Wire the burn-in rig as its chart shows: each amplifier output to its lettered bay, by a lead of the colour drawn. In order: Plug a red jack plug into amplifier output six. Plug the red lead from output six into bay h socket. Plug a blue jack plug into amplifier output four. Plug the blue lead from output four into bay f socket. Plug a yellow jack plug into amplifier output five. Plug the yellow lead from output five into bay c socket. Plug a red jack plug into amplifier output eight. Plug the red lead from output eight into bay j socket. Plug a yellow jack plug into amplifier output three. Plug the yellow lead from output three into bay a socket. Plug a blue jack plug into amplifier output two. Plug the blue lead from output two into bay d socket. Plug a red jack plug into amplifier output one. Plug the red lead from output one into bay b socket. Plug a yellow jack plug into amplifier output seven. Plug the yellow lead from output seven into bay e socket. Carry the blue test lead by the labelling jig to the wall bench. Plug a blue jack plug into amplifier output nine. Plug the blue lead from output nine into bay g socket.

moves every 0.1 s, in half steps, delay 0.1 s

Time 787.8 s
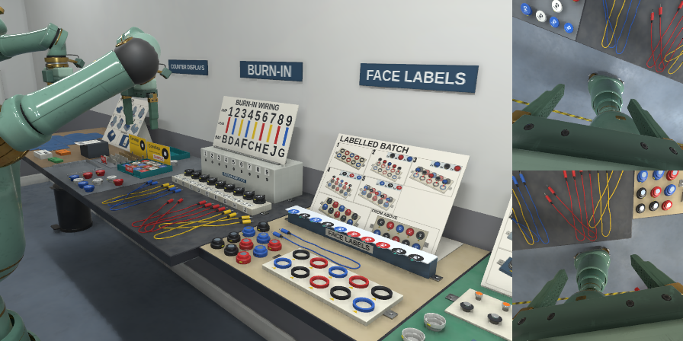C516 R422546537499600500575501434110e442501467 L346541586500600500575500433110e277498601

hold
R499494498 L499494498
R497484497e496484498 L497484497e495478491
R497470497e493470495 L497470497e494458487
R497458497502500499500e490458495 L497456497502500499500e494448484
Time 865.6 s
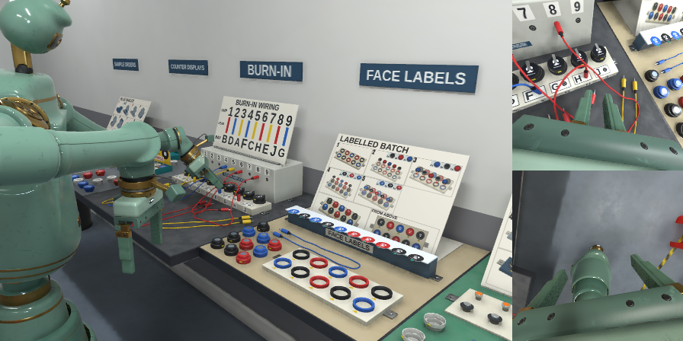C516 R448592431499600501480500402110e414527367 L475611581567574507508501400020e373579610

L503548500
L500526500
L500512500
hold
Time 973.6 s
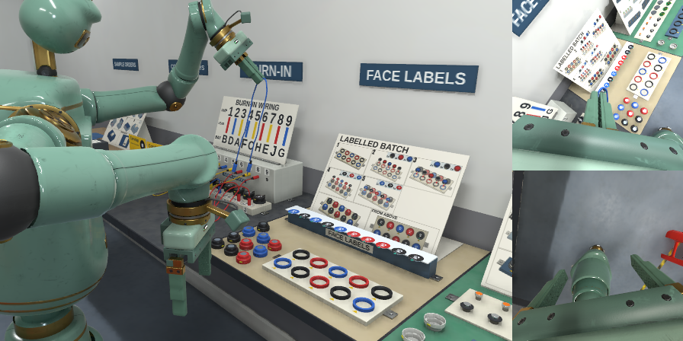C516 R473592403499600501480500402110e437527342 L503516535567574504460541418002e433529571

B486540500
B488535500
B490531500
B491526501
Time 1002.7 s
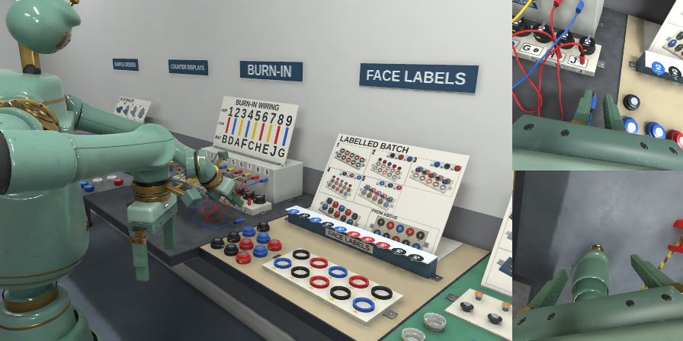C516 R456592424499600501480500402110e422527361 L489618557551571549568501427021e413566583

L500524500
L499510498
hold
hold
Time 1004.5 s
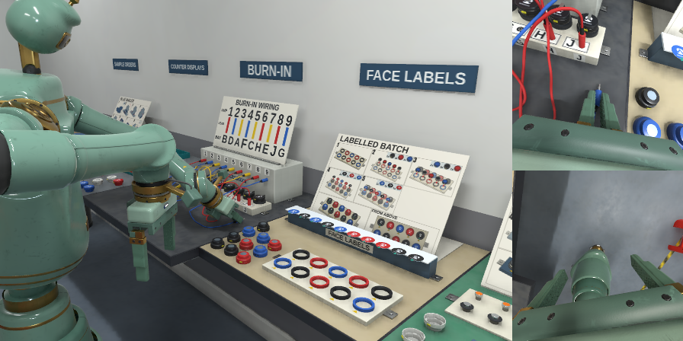C516 R456592424499600501480500402110e422527361 L489623557552570549568501427010e413568582

L500402500511514509500e514450522
L498390507524530522500e514438525
L496392514537548534500e512428526
L492414531548564543500
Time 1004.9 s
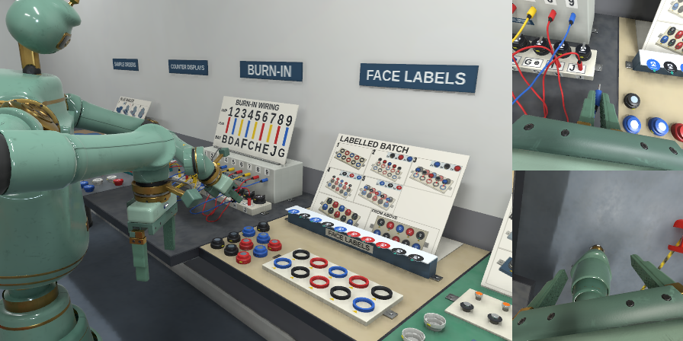C516 R456592424499600501480501402110e422527361 L489603558552570549553518417010e415555588

L489440549554574551500
L487468564557576554500
L485488568559578552500
L484498570559578552500
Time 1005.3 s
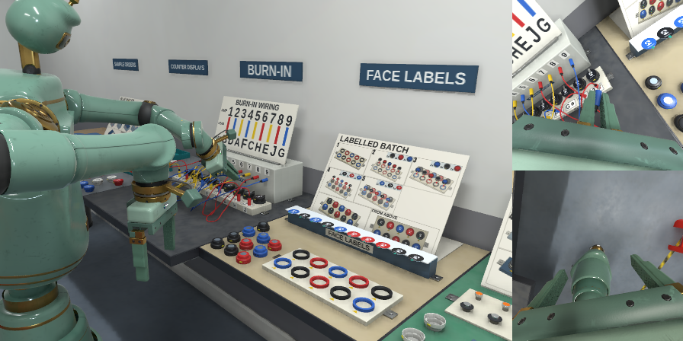C516 R456592424499600501480501402110e422527361 L486592569552570548489562422010e410545598

L483500573559578552500
L483500573557578551500e460468542
L484498570557576551500
L484498570559578552500
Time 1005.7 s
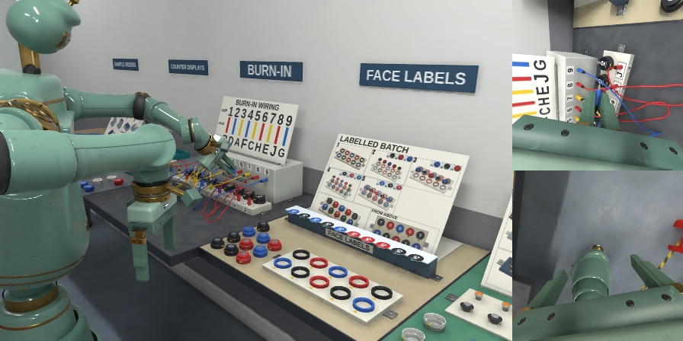C516 R456592424499600501480501402110e422527361 L483593585553570548429568479010e401538608

L484500570559578552500
L484502564557578551500
L486510554555574548500
L492534536547562539500e488494508
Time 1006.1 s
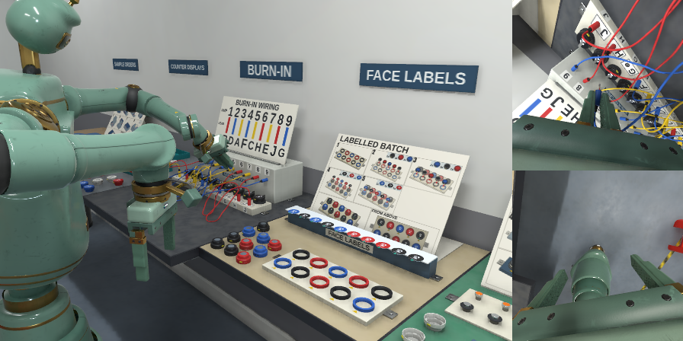C516 R456592424499600501480501402110e422527361 L479593600553571547418528549010e393534614

L496560517533544529500
L498578504520526517500
L498584501509512508500
L499566498
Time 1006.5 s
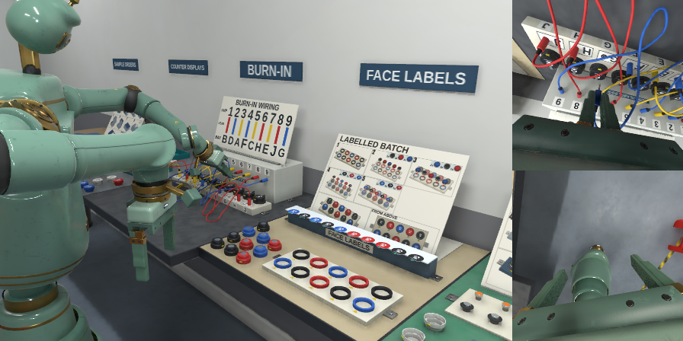C516 R456592424499600501480500402110e422527361 L478608603553570548433499575010e395540612

L496544495
L495520488
L495504485
L496500490
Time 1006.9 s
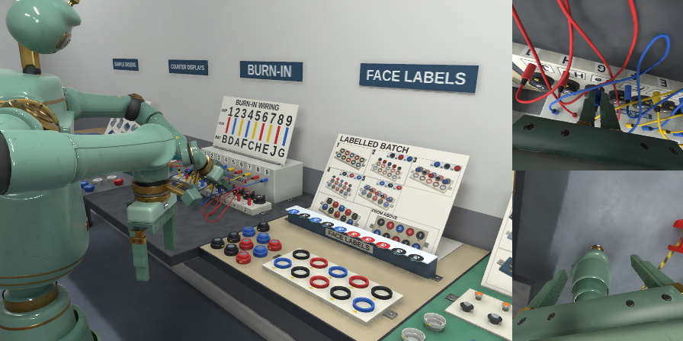C516 R456592424499600501480500402110e422527361 L478616602553570548434499575010e396543611

hold
L500500500
hold
hold
L499502498
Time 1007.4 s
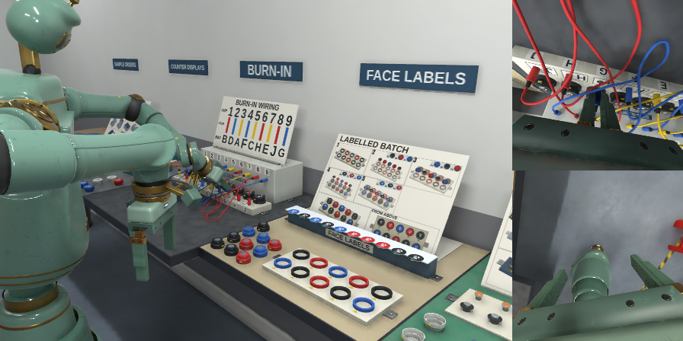C516 R456592424499600501480500402110e422527361 L478616601553570548434499575010e396543611

L499506498
L498508501
L498508501
L500508500
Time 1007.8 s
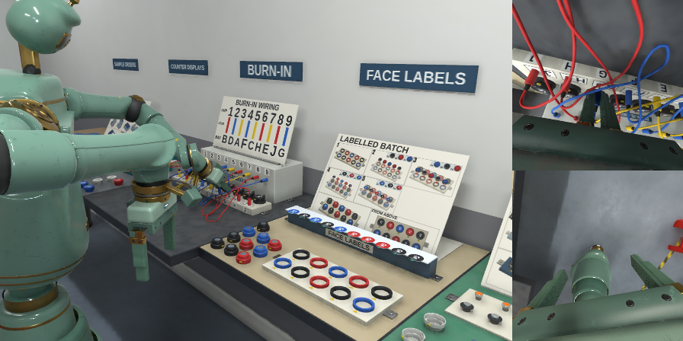C516 R456592424499600501480501402110e422527361 L478617601553570548434499575010e396544611

L500510500
hold
hold
hold
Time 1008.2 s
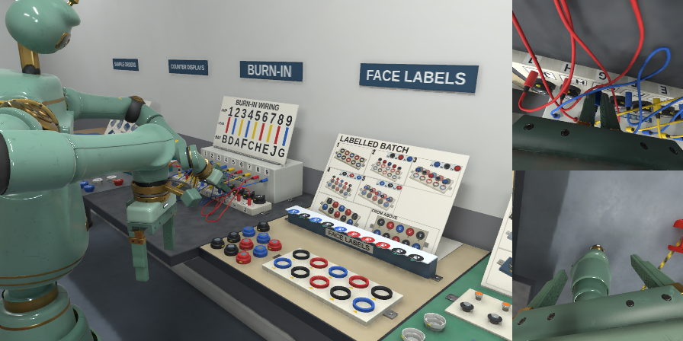C516 R456592424499600501480501402110e422527361 L478618601553570548434499575010e396545610

L500512500
L500520500
L500526500
L500532500
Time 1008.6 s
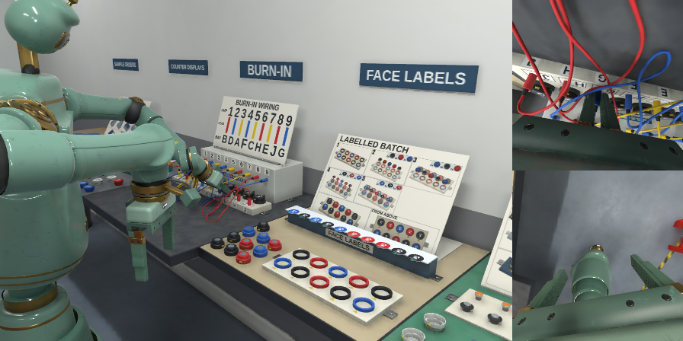C516 R456592424499600501480501402110e422527361 L478620601554569549434499575010e397546610

L500526500497502503500
hold
hold
L498510501
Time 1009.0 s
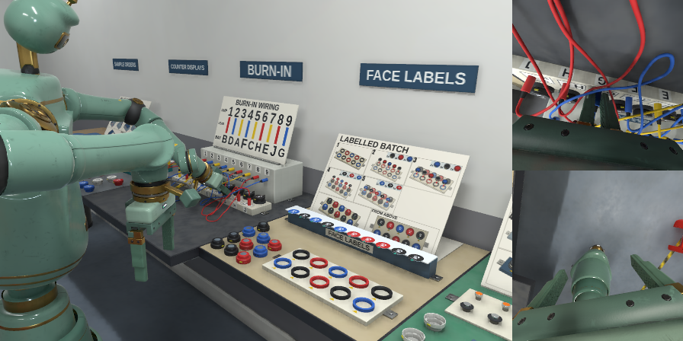C516 R456592424499600501480501402110e422527361 L478620601555568548434499575010e397547610

L498498501
L499496498
L499496498
hold
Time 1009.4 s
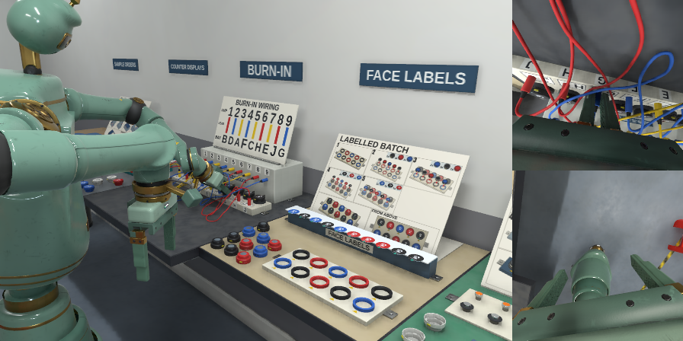C516 R456592424499600501480500402110e422527361 L478620601553570547434499576010e396546610

hold
L499496498500500500510
hold
hold
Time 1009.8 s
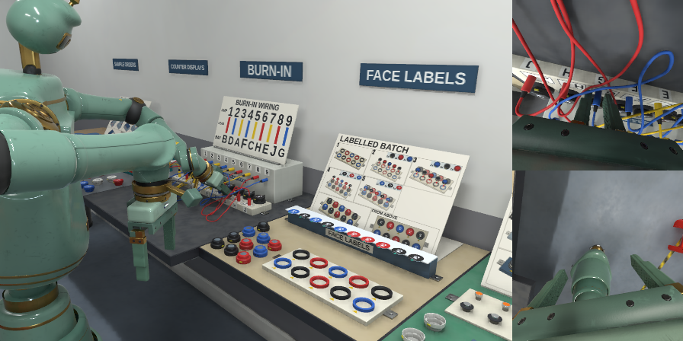C516 R456592424499600501480500402110e422527361 L478620601553570547434499576020e396546610

hold
L497496500
L488484492
L479468481
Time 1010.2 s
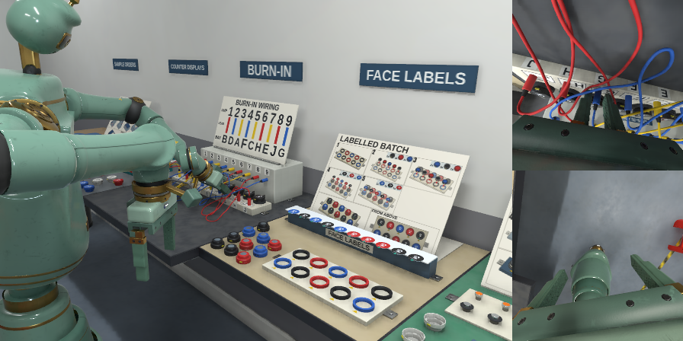C516 R456592424499600501480500402110e422527361 L477618600553570547434499576020e396545611

L469444474497500505500e489462512
L465420469492500509500e486444515
L465404469489500515500
L468396472484500519500
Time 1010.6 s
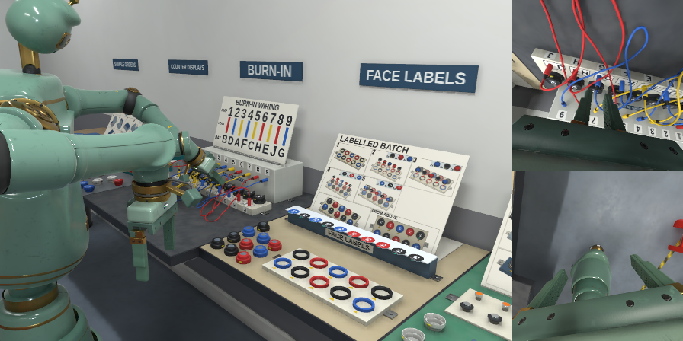C516 R456592424499600501480500402110e422527361 L470602594549576543435499576020e392534614

L472398477484500519500
L475408480486500517500
L481436484491500513500
L491464492
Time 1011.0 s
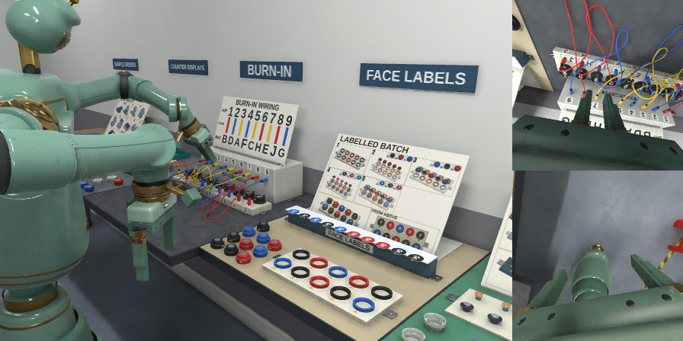C516 R456592424499600501480501402110e422527361 L464583589540585535435499576020e388522616

L497484497497498503500
hold
hold
hold
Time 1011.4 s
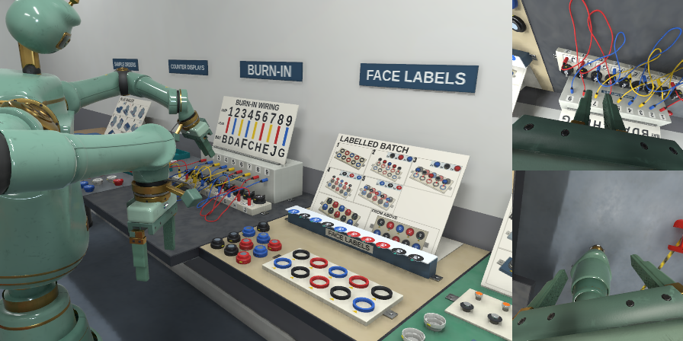C516 R456592424499600501480500402110e422527361 L464581589538586534434500575020e388521616

L489494491500500500540
L476488478500500500540
L457480463500500500540
L442472452501500502540
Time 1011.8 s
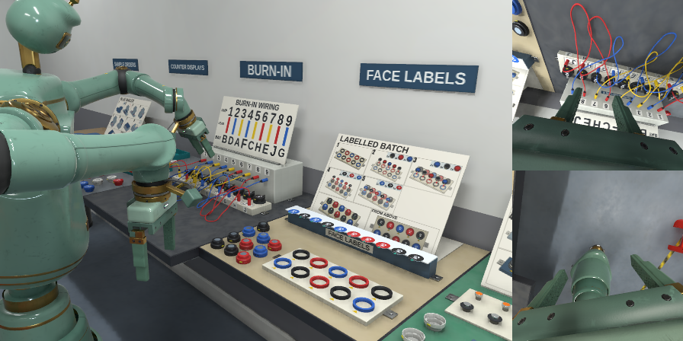C516 R456592424499600501480500402110e422527361 L459579584539586534434500575062e387519616

L436470447501500502540
L439472447500500500518
L449478457
L461482467
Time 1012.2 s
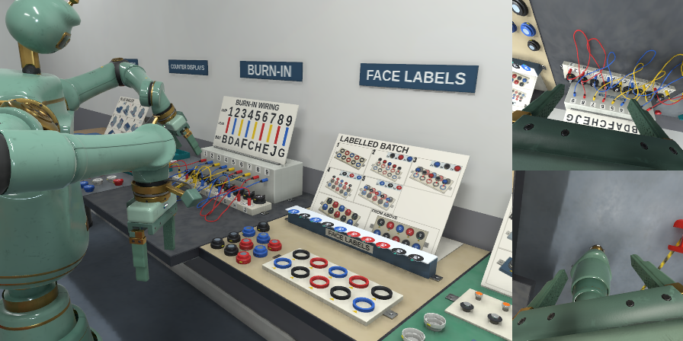C516 R456592424499600501480500402110e422527361 L446572573539585534435500576110e386511614

L477490483500500503500
L492498494
L499500498
hold
